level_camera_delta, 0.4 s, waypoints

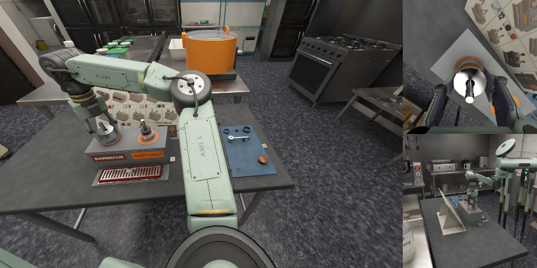R -371 375 405, 0 100 0, 63 0 78, 56. Base. Camera 1336, 0 69 72, 100 0 0

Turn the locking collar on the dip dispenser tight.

R501501500500604500490 B500500500
